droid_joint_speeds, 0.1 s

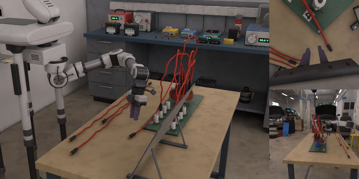R joints -45 105 88 95 65 85 -107, 752 -79 885, -7 -19 -98, 84 -54 5, 27. Torso joints 518. Base. Camera 1331 -1377 1566, -38 86 -35, 91 41 0

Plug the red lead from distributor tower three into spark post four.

[0.22, -0.19, 0.03, -0.32, -0.21, -0.19, -0.39, 0.75, 0.000, 0.000, 0.000, 0.00]
